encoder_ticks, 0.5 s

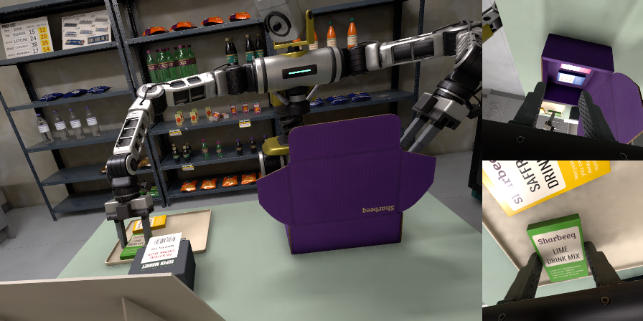R joints 90 71 -119 69 103 -48 -4, 470 -545 21, 26 -1 -97, 3 100 0, 56. L joints 101 50 -106 87 131 -67 -68, 485 169 191, -6 -59 -81, 100 -8 -2, 44. Torso joints 459. Base. Camera 1125 -210 457, -93 -3 -35, 2 99 -15
3066,2860,693,2828,3218,1505,1998,56,3192,2620,841,3036,3540,1285,1269,44,459,0,0,2048

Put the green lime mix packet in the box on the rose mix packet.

3102,2881,705,2854,3192,1464,2012,51,3193,2621,841,3037,3540,1285,1269,44,459,0,0,2048
